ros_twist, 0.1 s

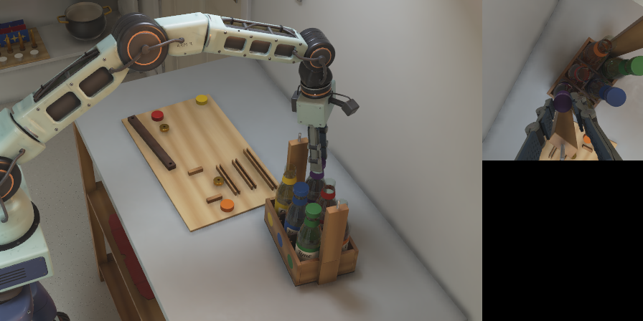R 711 -46 215, 10 -9 -99, -70 -71 0, 32. Base. Camera 35 -1055 1309, 32 66 -68, 91 -41 3

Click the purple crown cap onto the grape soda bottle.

twist: {linear: {x: 0.000, y: 0.000, z: 0.000}, angular: {x: 0.00, y: 0.00, z: 0.00}}
gripper: {position: 0.000}
cmd_vel: {linear: {x: 0.000, y: 0.000}, angular: {z: 0.00}}
